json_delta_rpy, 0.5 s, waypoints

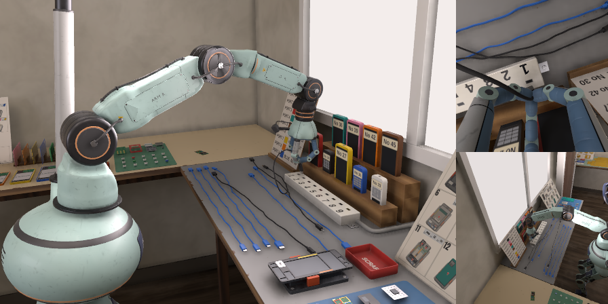R 634 101 73, -6 9 -99, 80 60 1, 0, tips 0 -7 133, 5 5 134, -8 4 131. Base. Camera -63 -1049 515, 34 89 -29, 93 -37 -4

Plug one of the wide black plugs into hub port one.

{"arm": {"position": {"x": -9.6, "y": 4.1, "z": 0.3}, "thumb": {"thumb_x": 0.0, "thumb_y": 3.1, "thumb_z": -2.0}, "index": {"index_x": -4.0, "index_y": -5.0, "index_z": -4.0}, "middle": {"middle_x": 1.6, "middle_y": -0.4, "middle_z": -1.1}}, "base": {"forward": -0.1, "left": -0.1, "turn_left": 0.0}}
